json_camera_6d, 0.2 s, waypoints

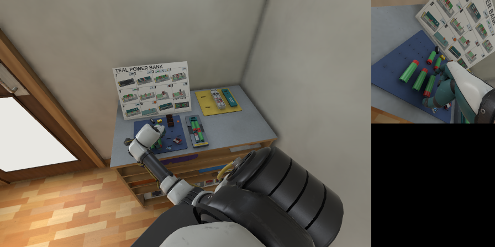R -139 94 822, 20 62 76, -20 -73 65, 48, tips 15 4 125, 15 90 126, 6 44 74, -10 40 66, -21 39 59. Base. Head -46 48. Camera 1523, 0 -67 -75
{"arm": {"position": [-0.139, 0.094, 0.822], "rotation": [-0.959, 0.284, 0.022, -0.201, -0.731, 0.652], "gripper": 0.048, "thumb": [0.015, 0.004, 0.125], "index": [0.015, 0.090, 0.126], "middle": [0.006, 0.044, 0.074], "ring": [-0.010, 0.040, 0.066], "little": [-0.021, 0.039, 0.059]}, "base": [0.000, 0.000, 0.000], "head": [-0.795, 0.837]}

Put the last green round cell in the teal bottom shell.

{"arm": {"position": [-0.139, 0.094, 0.822], "rotation": [-0.959, 0.284, 0.022, -0.201, -0.731, 0.652], "gripper": 0.039, "thumb": [0.015, 0.010, 0.125], "index": [0.015, 0.083, 0.126], "middle": [0.006, 0.044, 0.073], "ring": [-0.010, 0.040, 0.066], "little": [-0.022, 0.039, 0.059]}, "base": [0.000, 0.000, 0.000], "head": [-0.795, 0.837]}
